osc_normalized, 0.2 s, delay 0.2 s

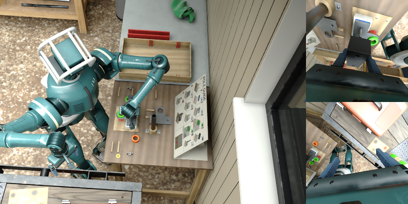R 342 -337 411, 0 0 -100, 0 -100 0, 110. L 284 163 161, -31 44 -84, -82 -57 0, 54. Base. Camera 980 -611 1871, -31 44 -84, 78 62 4

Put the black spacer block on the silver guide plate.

[0.000, 0.000, 0.000, 0.000, 0.000, 0.000, -1.00, 0.000, 0.001, -0.021, 0.000, 0.000, 0.000, 0.25, 0.000, 0.000, 0.000]
